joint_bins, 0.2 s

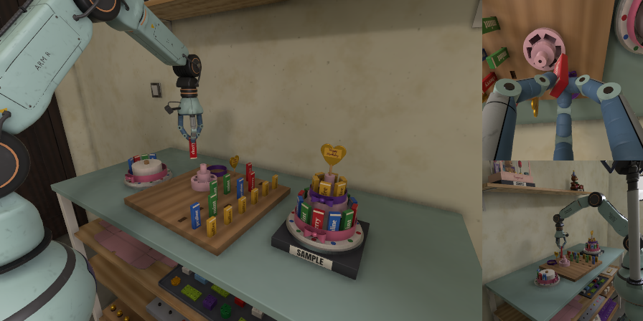R joints -8 31 82 -1 63 -46, 555 73 1059, -1 0 -100, 59 80 -1, 6, tips 0 -16 146, 5 6 144, -6 6 143. Torso joints 311. Base. Camera -73 -555 1286, 79 51 -34, 55 -84 0

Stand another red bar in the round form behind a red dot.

105 121 141 125 123 198 6 128 129 127 129 127 128 127 128 129 128 128 128 128
